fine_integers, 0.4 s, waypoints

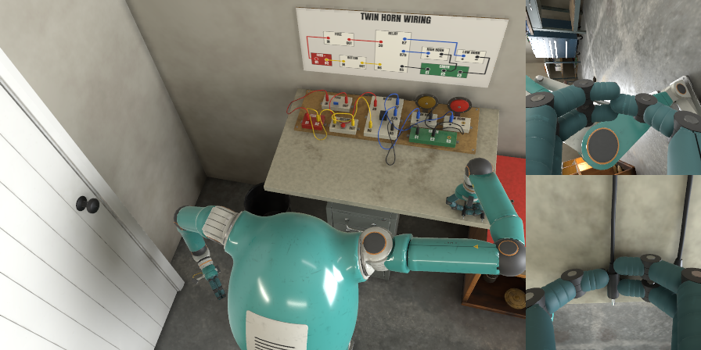R 387 -470 860, -1 1 -100, 0 -100 -1, 5, tips 0 -13 129, 12 9 130, -12 11 130. L 23 370 455, -68 -63 -38, 24 29 -92, 0, tips 0 6 129, 12 -3 130, -12 -3 130. Base. Camera -509 -291 2340, 50 29 -82, 29 -94 -16
38719,-47007,85988,-31357,-18,134,546,0,-1292,12888,1152,860,12959,-1151,1068,12989,2334,36988,45504,-8619,-21067,13853,0,0,611,12874,1152,-270,12993,-1152,-257,13000,0,0,0

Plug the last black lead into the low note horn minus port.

38680,-46882,87933,-31350,-29,153,0,0,-1079,12804,1152,673,12894,-1152,809,12941,2343,36977,45507,-8618,-21064,13855,0,0,612,12872,1151,-233,13018,-1151,-240,13001,-4,-1,1
